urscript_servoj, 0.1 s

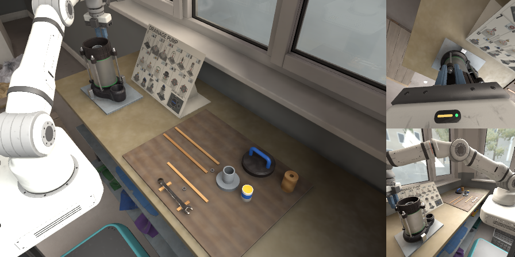R joints -48 59 45 0 76 14, 546 547 237, 0 1 -100, 56 -83 -1, 18. Torso joints 563. Base. Camera 45 -650 809, 49 55 -68, 74 -67 -1
servoj([-0.8426, 1.0226, 0.7796, 0.0046, 1.3322, 0.2521])
rq_move(214)
set_torso([0.563])
set_base([0.000, 0.000, 0.0000])

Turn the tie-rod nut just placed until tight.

servoj([-0.8472, 1.0267, 0.7701, 0.0026, 1.3400, -0.2357])
rq_move(192)
